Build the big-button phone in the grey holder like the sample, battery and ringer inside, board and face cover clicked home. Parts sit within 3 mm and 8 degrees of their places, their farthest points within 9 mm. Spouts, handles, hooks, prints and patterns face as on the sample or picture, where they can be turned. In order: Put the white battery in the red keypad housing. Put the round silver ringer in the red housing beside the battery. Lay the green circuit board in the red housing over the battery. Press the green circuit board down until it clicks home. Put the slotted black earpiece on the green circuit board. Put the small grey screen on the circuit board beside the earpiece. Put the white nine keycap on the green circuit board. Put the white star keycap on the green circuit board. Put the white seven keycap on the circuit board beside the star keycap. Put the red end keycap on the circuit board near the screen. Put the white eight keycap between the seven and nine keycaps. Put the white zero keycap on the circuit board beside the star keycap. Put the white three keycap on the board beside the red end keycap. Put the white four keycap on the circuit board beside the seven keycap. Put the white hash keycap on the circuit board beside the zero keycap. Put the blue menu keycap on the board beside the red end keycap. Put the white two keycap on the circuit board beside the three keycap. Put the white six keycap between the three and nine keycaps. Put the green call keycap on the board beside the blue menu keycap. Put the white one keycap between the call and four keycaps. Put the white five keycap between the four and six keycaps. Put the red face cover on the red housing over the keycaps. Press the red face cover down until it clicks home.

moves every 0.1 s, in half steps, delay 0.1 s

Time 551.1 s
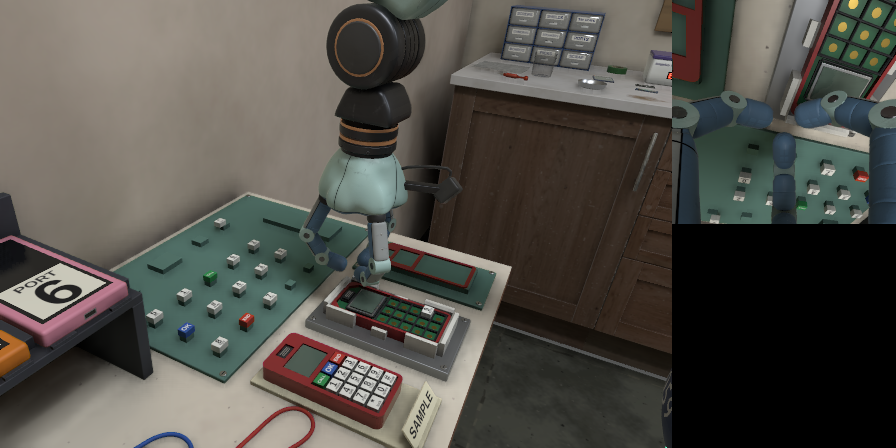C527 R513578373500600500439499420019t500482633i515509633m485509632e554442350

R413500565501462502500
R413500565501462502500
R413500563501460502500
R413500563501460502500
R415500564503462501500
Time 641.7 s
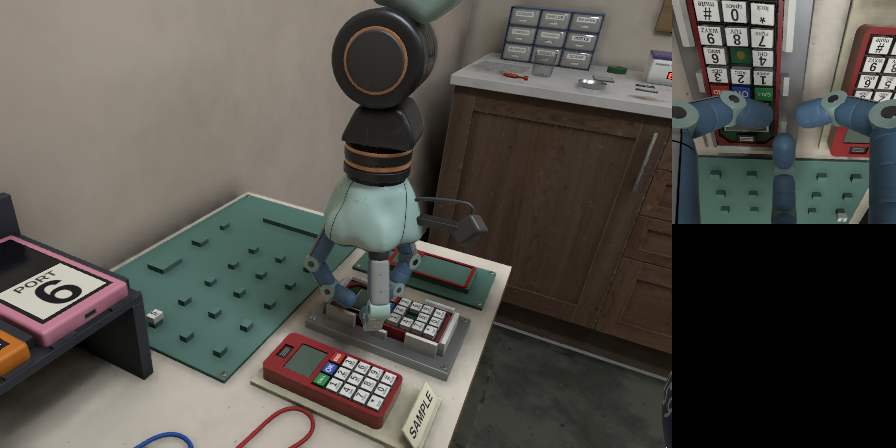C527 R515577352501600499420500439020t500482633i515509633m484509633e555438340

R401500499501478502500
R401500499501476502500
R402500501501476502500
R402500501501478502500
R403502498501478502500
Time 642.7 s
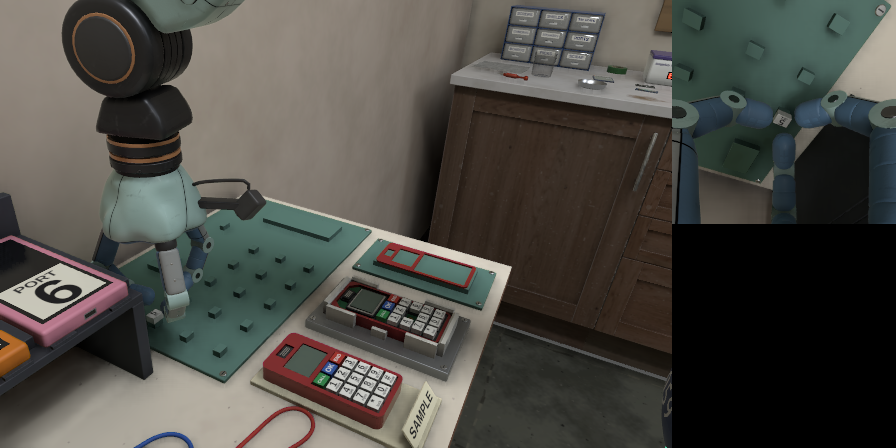C527 R465578352500600500452500413020t500482633i515509633m484509633e533462339

R491510499501496502500
hold
hold
hold
R501506502500498500500
R500512500500496500500
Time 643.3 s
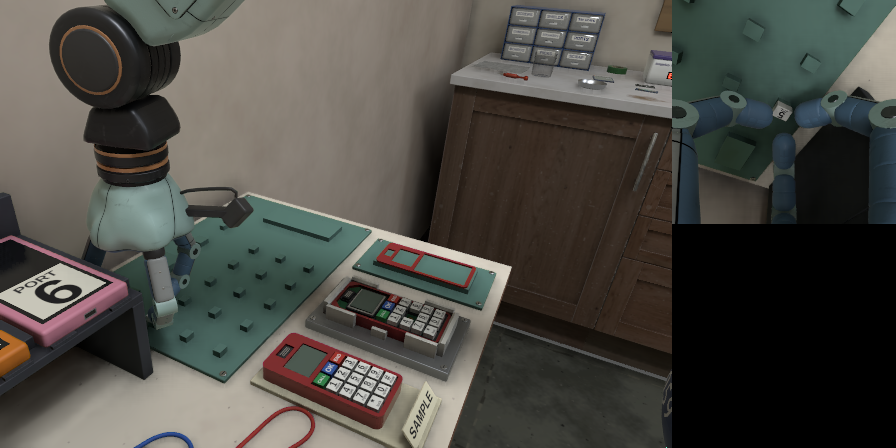C527 R463580352499600500454500411020t500482633i515509633m484509633e531465339

R500512500
R500508500500498500500
hold
R500502500
Rt500506500i495498500m504497500
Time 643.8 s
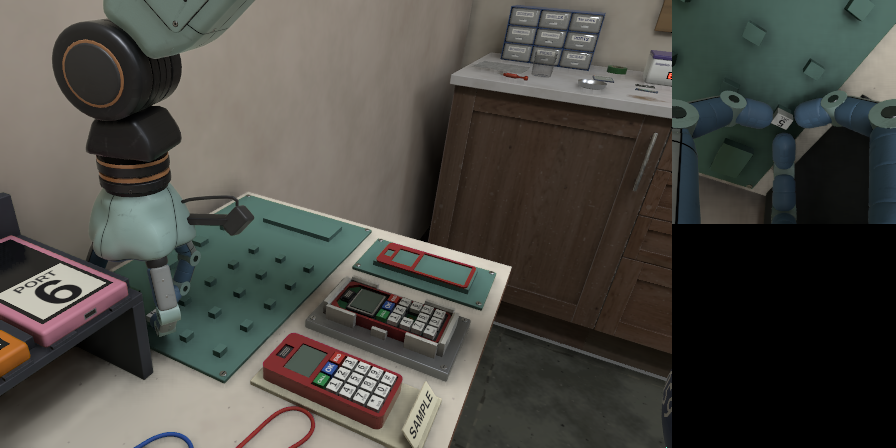C527 R463582352500600500456500410020t500482633i515509633m484509633e531466339

hold
Ri495498500m504498500
Rt500504500i495497500m505498500
Rt500504500i496497500m505498500
Rt500500499i498499498m502499498
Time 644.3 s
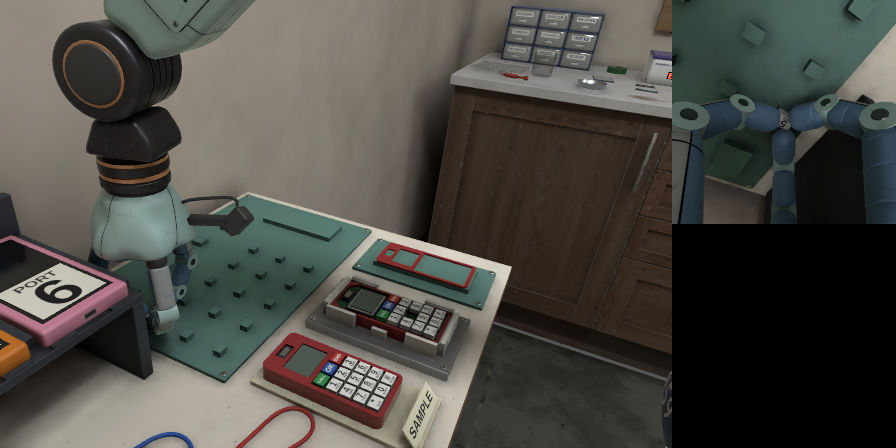C527 R463582352499600500456500410009t500488633i511507634m488507633e531466339

Rt500502497i495497495m505497495
Rt500503497i494496494m506496494
Rt500502499i496498497m504498497
Rt500502499
hold
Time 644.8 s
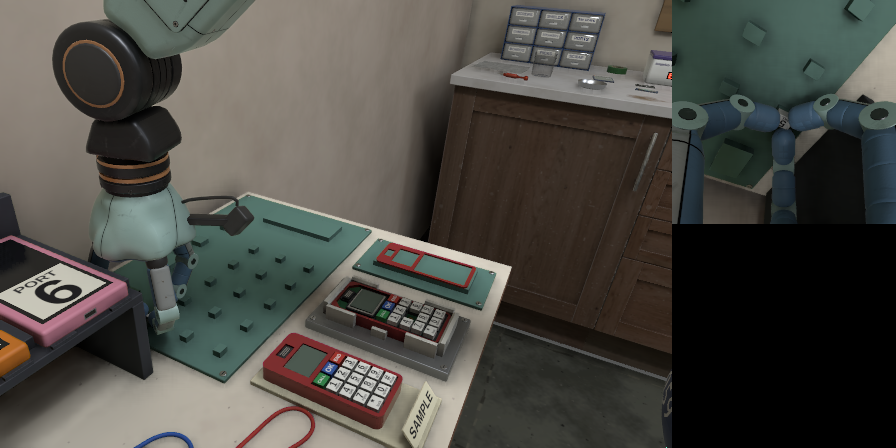C527 R463582352500600500456500410009t500488632i511506633m488506633e531466339

Ri495498497
hold
R500498500i495498496
R503488501t500503498
R511478500m505497496
R537472501
R565472503
R589480503t500502499i496498497m504498497
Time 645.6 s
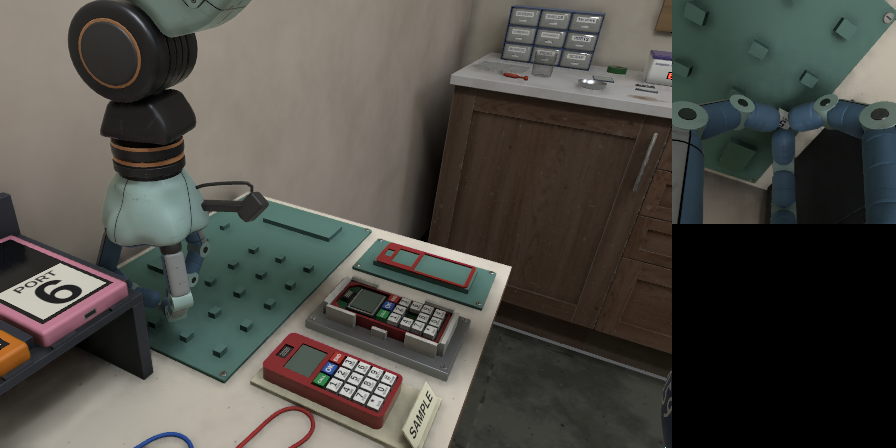C527 R469578352499600500456500410010t500488632i511506633m488506633e533462339

R601492502
R604498503
R607500505t500503498i495498497m505497497
R607500505499498498500
R607500505i494497496m506497496
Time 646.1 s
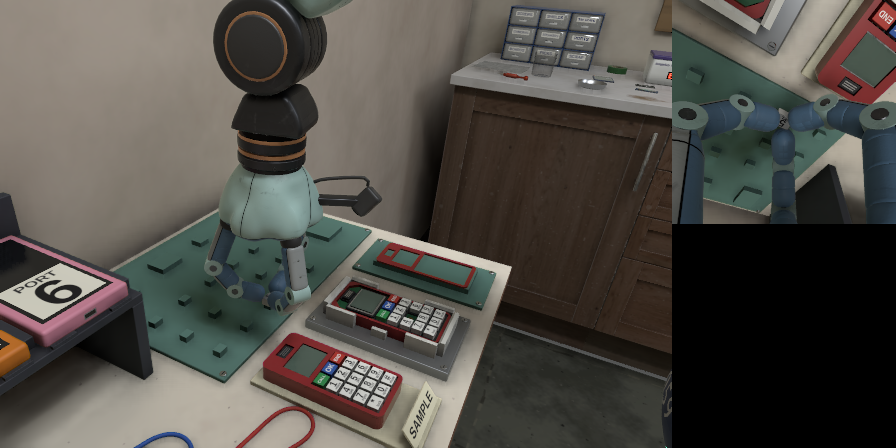C527 R496576353499600500456499410010t500488633i511506633m488506633e546446339

R607500505i495498497m505497497
R604502503m505498497
R595502503i496498497m504498497
R587502504
R559506503
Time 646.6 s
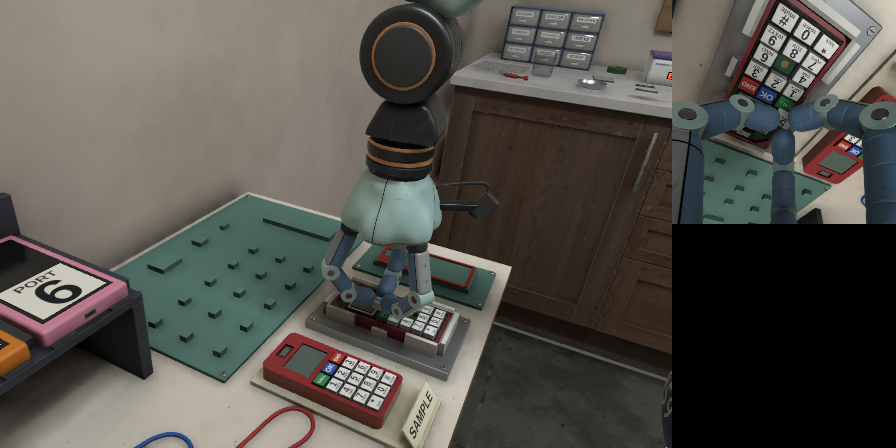C527 R524576354499600500457499410010t500488633i511506633m488506633e558436341

R533508502
R513506501
hold
R500500500
hold
hold
